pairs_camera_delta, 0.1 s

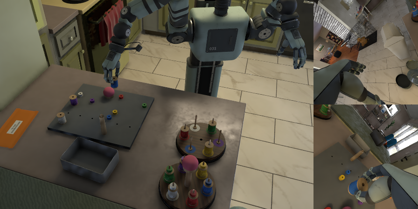R -183 -109 1265, -1 75 66, -51 56 -65, 25, tips 13 20 104, 20 58 105, 5 57 105, -8 35 48. L 510 -174 1161, -1 75 66, -38 -61 70, 81, tips 13 10 103, 18 -89 104, 3 -89 105, -11 -90 102. Base. Camera 910, 0 -75 -66

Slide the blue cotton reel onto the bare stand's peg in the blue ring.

R: position x=+39 y=+12 z=-34 rotation rx=-0.4 ry=-3.4 rz=-3.0 grip=-15 thumb thumb_x=+1 thumb_y=+11 thumb_z=-3 index index_x=-1 index_y=-6 index_z=-1 middle middle_x=+0 middle_y=-5 middle_z=-2 ring ring_x=+0 ring_y=+1 ring_z=-1 | L: position x=+0 y=+0 z=+0 | base forward=+0 left=+0 turn_left=+0.0
